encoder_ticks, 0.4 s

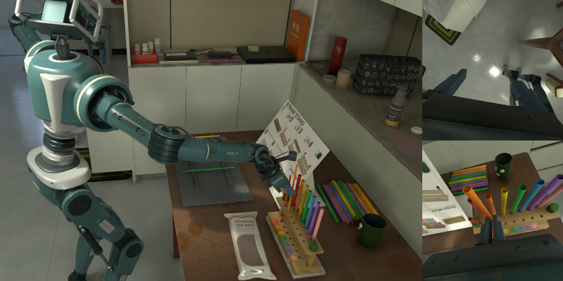R joints 48 94 -67 81 75 -34 30, 444 -692 955, 56 -33 -76, -50 -87 1, 5. L joints 1 103 9 110 106 -95 21, 353 441 1096, 0 0 -100, 0 -100 0, 110. Torso joints 424. Base. Camera -463 -1267 1766, 58 62 -52, 75 -66 4
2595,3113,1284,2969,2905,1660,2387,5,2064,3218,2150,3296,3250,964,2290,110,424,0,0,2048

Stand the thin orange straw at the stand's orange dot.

2547,3070,1245,2929,2861,1746,2441,0,2065,3217,2150,3296,3250,964,2290,110,424,0,0,2048
